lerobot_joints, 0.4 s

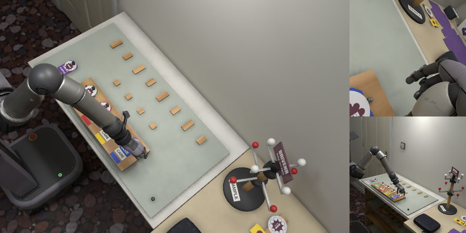R joints 153 15 -41 119 78 11 -51, 364 -481 79, 1 -2 -100, 33 -94 2, 42, tips 12 2 104, 13 76 105, 5 36 62, -8 34 55. Torso joints 706. Base. Camera 110 -797 1314, 35 25 -90, 76 -64 11
{"j1.pos": 153.2, "j2.pos": 14.8, "j3.pos": -41.0, "j4.pos": 119.1, "j5.pos": 78.1, "j6.pos": 11.3, "j7.pos": -50.8, "grip.pos": 52, "thumb_x.pos": 12.4, "thumb_y.pos": 1.7, "thumb_z.pos": 104.4, "index_x.pos": 12.7, "index_y.pos": 76.3, "index_z.pos": 105.4, "middle_x.pos": 5.4, "middle_y.pos": 36.4, "middle_z.pos": 62.3, "ring_x.pos": -8.5, "ring_y.pos": 33.6, "ring_z.pos": 55.1, "t1.pos": 706.2, "forward.pos": 0.0, "left.pos": 0.0, "turn_left.pos": 0.0}

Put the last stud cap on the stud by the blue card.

{"j1.pos": 157.1, "j2.pos": 30.7, "j3.pos": -47.2, "j4.pos": 102.8, "j5.pos": 104.1, "j6.pos": 18.5, "j7.pos": -83.2, "grip.pos": 52, "thumb_x.pos": 12.4, "thumb_y.pos": 2.1, "thumb_z.pos": 104.5, "index_x.pos": 12.7, "index_y.pos": 76.5, "index_z.pos": 105.4, "middle_x.pos": 5.4, "middle_y.pos": 36.4, "middle_z.pos": 62.5, "ring_x.pos": -8.5, "ring_y.pos": 33.6, "ring_z.pos": 54.6, "t1.pos": 706.8, "forward.pos": 0.0, "left.pos": 0.0, "turn_left.pos": 0.0}
